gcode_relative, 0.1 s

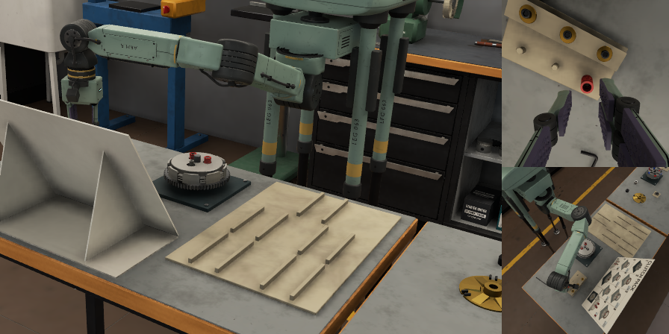R 706 -329 83, -1 1 -100, 45 -89 -1, 28. Base. Camera 1826 770 655, -80 -45 -38, -51 86 5

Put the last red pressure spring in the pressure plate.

G91 G1 X0.2 Y-0.5 Z-1.5
